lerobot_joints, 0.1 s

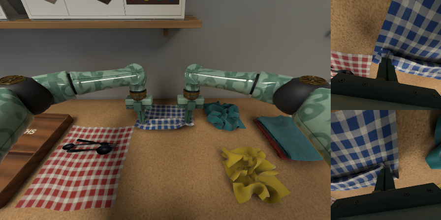R joints 102 20 -100 74 138 -106 87, 540 -108 847, -26 2 -97, -2 -100 -1, 2. L joints 102 22 -99 78 138 -108 89, 529 112 853, -25 0 -97, -1 -100 0, 2. Torso joints 232. Base. Head 0 46. Camera 194 0 1267, 70 0 -72, 0 -100 0
{"right_j1.pos": 101.9, "right_j2.pos": 20.2, "right_j3.pos": -100.3, "right_j4.pos": 74.2, "right_j5.pos": 138.2, "right_j6.pos": -106.3, "right_j7.pos": 87.1, "right_grip.pos": 1, "left_j1.pos": 102.2, "left_j2.pos": 22.1, "left_j3.pos": -99.4, "left_j4.pos": 78.3, "left_j5.pos": 138.1, "left_j6.pos": -107.7, "left_j7.pos": 89.0, "left_grip.pos": 2, "t1.pos": 231.7, "forward.pos": 0.0, "left.pos": 0.0, "turn_left.pos": 0.0, "pan.pos": 0.0, "tilt.pos": 45.8}

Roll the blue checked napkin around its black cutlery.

{"right_j1.pos": 101.9, "right_j2.pos": 20.5, "right_j3.pos": -100.3, "right_j4.pos": 74.1, "right_j5.pos": 138.3, "right_j6.pos": -106.5, "right_j7.pos": 86.9, "right_grip.pos": 11, "left_j1.pos": 102.1, "left_j2.pos": 22.3, "left_j3.pos": -99.4, "left_j4.pos": 78.2, "left_j5.pos": 138.0, "left_j6.pos": -107.8, "left_j7.pos": 88.8, "left_grip.pos": 11, "t1.pos": 231.7, "forward.pos": 0.1, "left.pos": 0.0, "turn_left.pos": 0.0, "pan.pos": 0.1, "tilt.pos": 45.7}
